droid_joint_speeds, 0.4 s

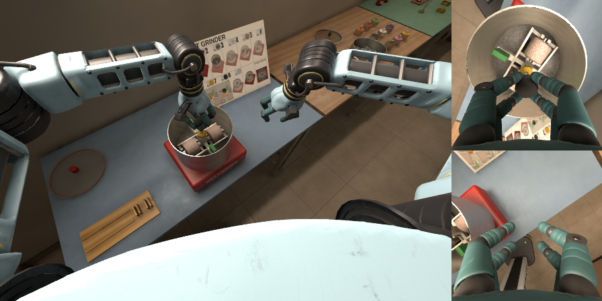R joints 91 69 -94 127 -107 79 -20, 448 -237 255, 30 0 -95, -16 -99 -5, 34, tips 18 -25 131, 19 25 131, -19 25 131, -19 -25 131. L joints 94 15 -99 85 -85 82 128, 476 6 234, 0 0 -100, 52 86 0, 11, tips 19 13 129, 19 -14 130, -19 -13 130, -19 13 130. Torso joints 852. Base. Camera 119 -14 674, 47 -9 -88, -19 -98 0

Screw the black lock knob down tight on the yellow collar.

[0.00, 0.00, 0.00, 0.00, 0.00, 0.00, 0.00, 0.69, 0.000, 0.000, 0.000, 0.000, 0.000, 0.000, 0.000, 0.000, 0.000, 0.000, 0.000, 0.000, -0.04, -0.01, -0.03, 0.00, -0.03, -0.05, 0.06, 1.00, 0.000, 0.000, 0.000, 0.000, 0.000, 0.000, 0.000, 0.000, 0.000, 0.000, 0.000, 0.000, 0.000, 0.000, 0.000, 0.000]
